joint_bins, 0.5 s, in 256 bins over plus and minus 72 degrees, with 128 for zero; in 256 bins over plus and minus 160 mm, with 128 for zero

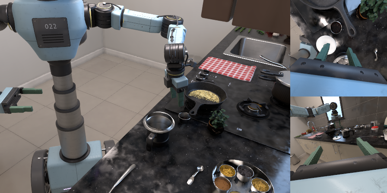R joints 25 57 -56 117 -24 29 -106, 354 -76 1020, 18 98 1, 98 -18 -1, 110. L joints 76 70 -78 94 77 -94 118, 436 477 1007, -1 16 -99, 100 9 0, 55. Torso joints 346. Camera 1191 133 1539, -81 22 -54, 24 97 4

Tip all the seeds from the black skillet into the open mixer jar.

128 128 128 128 128 128 128 255 128 123 127 112 121 115 148 128 128
